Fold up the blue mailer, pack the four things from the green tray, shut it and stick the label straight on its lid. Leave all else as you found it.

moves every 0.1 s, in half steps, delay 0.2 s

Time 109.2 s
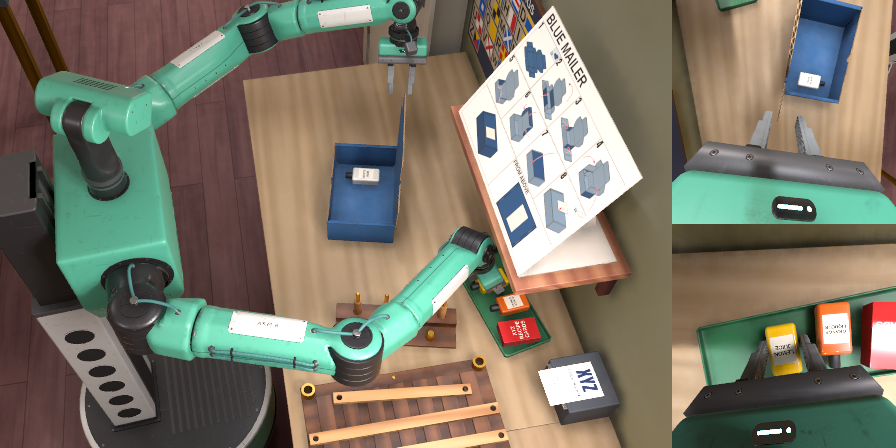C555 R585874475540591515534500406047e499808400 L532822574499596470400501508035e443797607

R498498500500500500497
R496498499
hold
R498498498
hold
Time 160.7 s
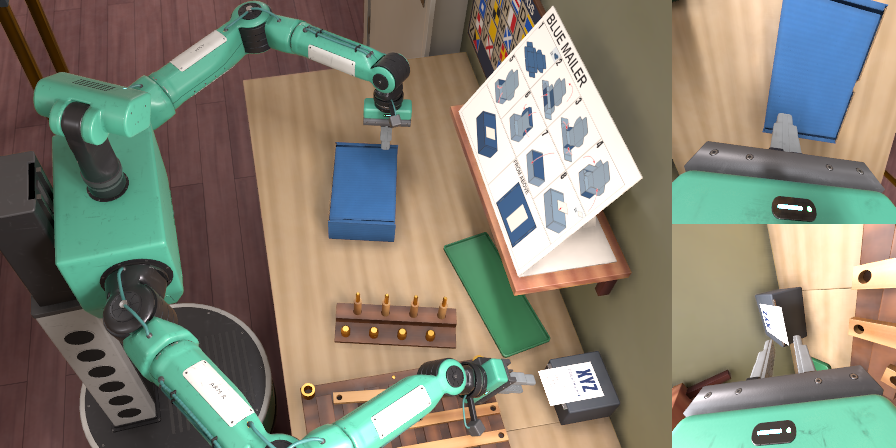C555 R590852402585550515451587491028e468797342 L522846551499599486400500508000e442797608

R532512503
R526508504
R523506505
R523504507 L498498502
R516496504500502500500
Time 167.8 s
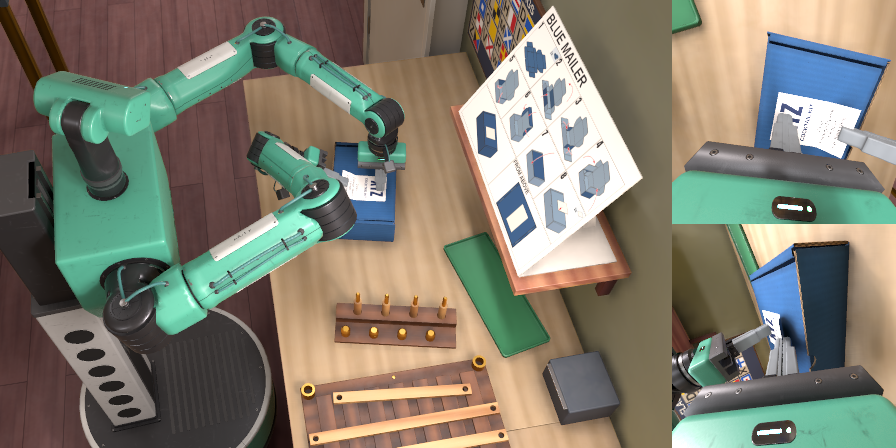C555 R499856533587549492451587504000e487786463 L518859530499599486400500507000e449803600

hold
hold
R486496500500500500500
R467490501
R454480493500500502500
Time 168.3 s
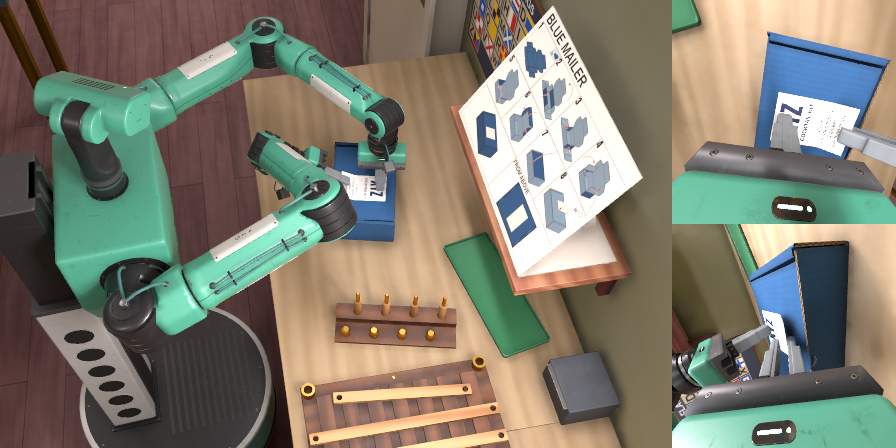C555 R499856533586550492450587504012e487786463 L518859530499599486400500508000e449803600

R453474479501500506500
R461464448503500519540e511454455 L498498498
R475452407503500535540e516408403 L498482498
R484442378504500545540e525410354 L488468496
R481440370505500549540e532446325 L470464498
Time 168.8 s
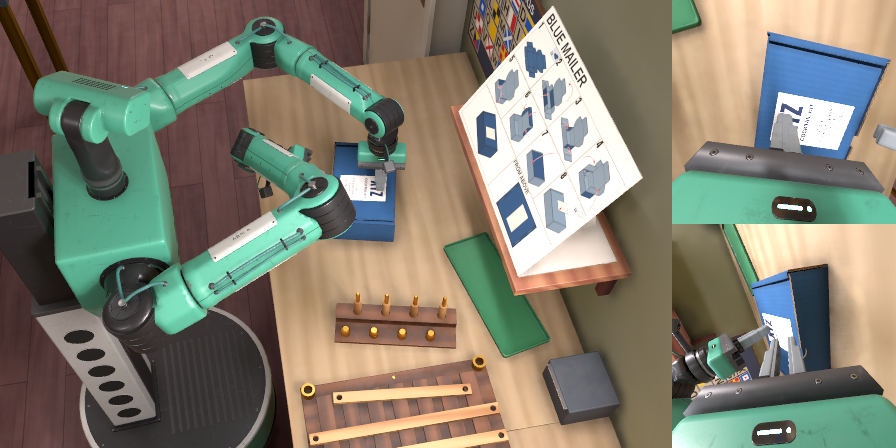C555 R488850528582556493444583505013e487780460 L518859530499599486400500508000e450803600

R483446380504500545526 L449478501500500500528
R488458405501500536500 L435494505
R491472440500500524500 L441510505
R496486475501500510500 L465522503
R499498494 L486526502e495508505
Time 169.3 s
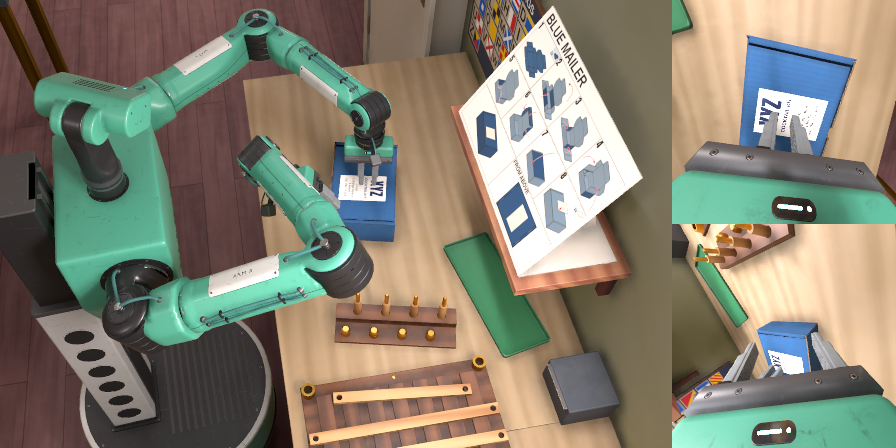C555 R484836498554584496416554507080e493767419 L508854530499599486400500507029e444801606

L494522499
L496516497
L498514498
L498512498
hold
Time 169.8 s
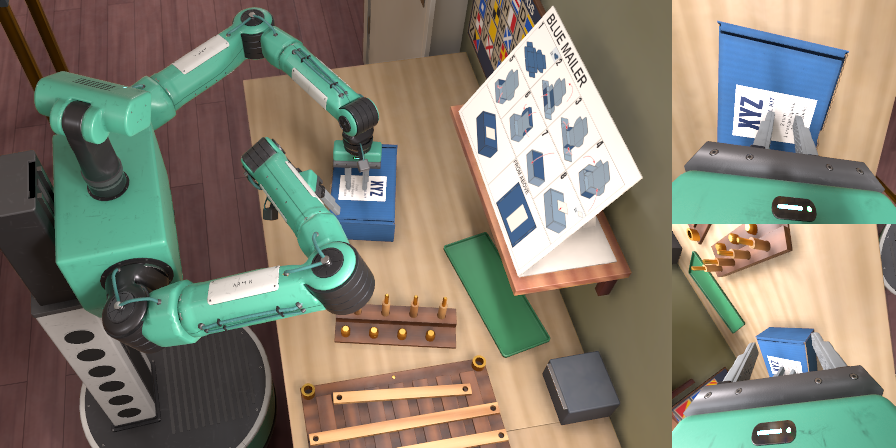C555 R484835495550586496414550507080e493767414 L504860531499599486400500507028e442803609

hold
hold
R500498498
hold
R502498498
hold
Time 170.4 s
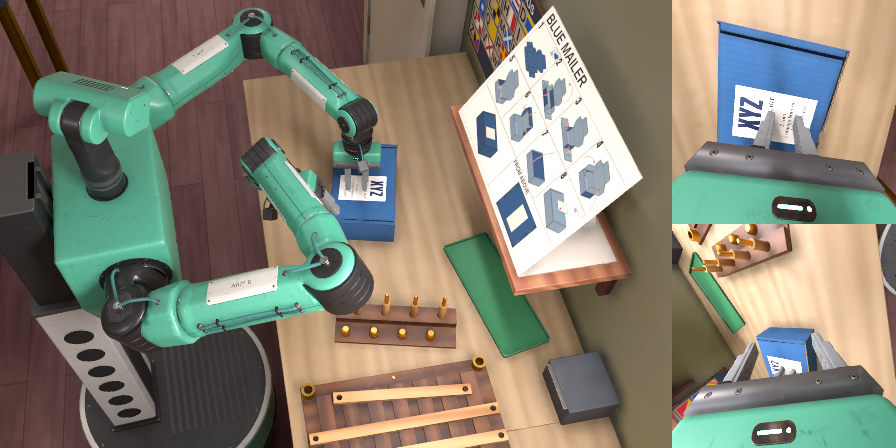C555 R484835495550586496414550507080e493767414 L504860531500599486400501507028e442803609

hold
hold
L498486500
L497460504
L496438526
R496496497500500500500 L494430556500502500540
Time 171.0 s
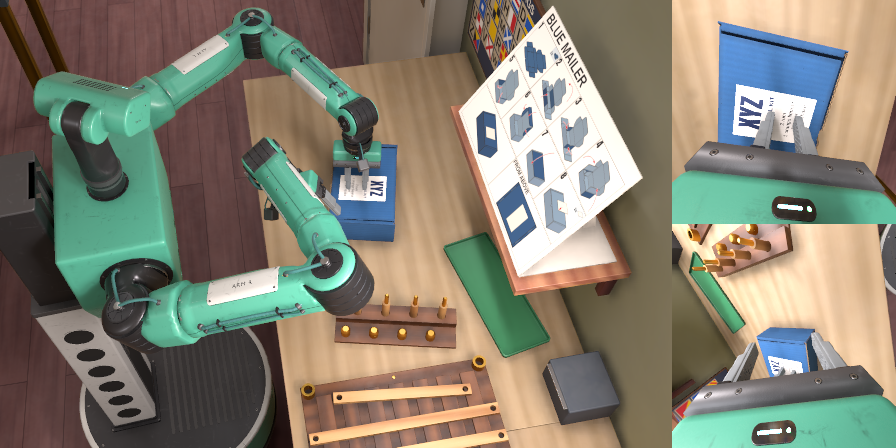C555 R485835495550586496414550507080e493767414 L504858531499599486400500507028e442803609

L492436594500500500540e452470539
L490446620500500500540
R498500500 L491450630500500500524
L492450626
L493458606e458490526
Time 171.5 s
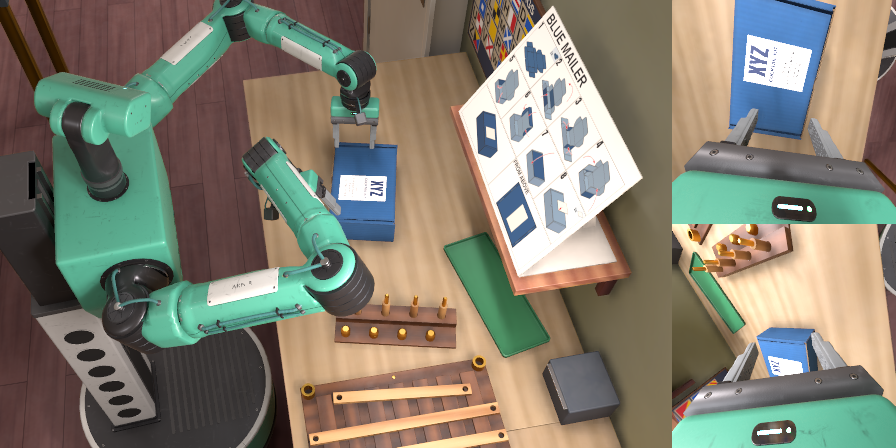C555 R484835495550587496414550507080e493767413 L503842554499599486400500508080e431796617

L494468580e469490518
L496482542e485494508
hold
hold
L501498496
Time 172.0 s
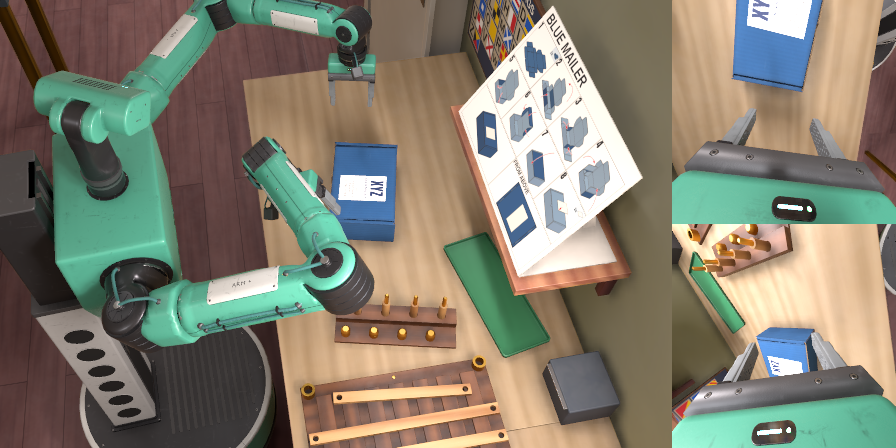C555 R484835495550586496414550507080e493767414 L502834576499599486400500508080e419794625

hold
hold
hold
hold
hold
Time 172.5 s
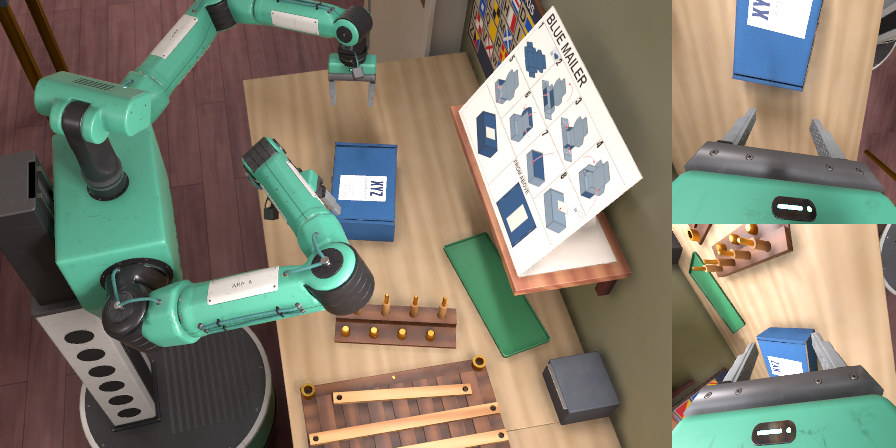C555 R484835495550587496414550507080e493767414 L502834576499599486400500508080e420794624

hold
hold
hold
hold
hold
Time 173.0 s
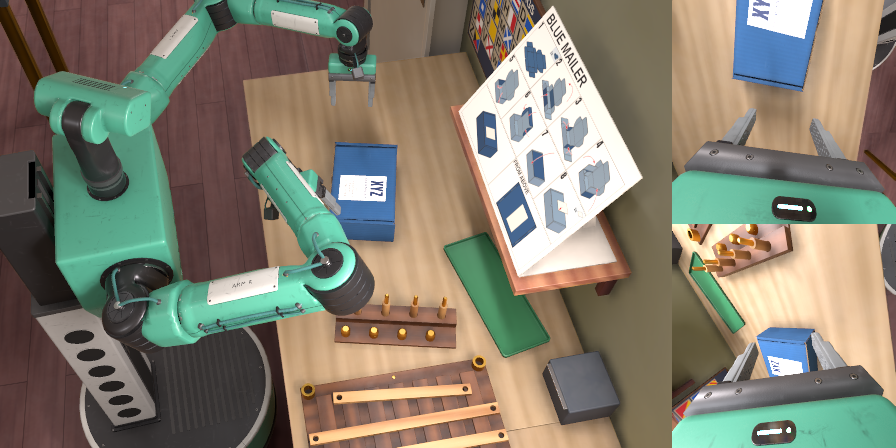C555 R484835495550587496414550507080e493767414 L502834576499599486400500508080e420794624

done
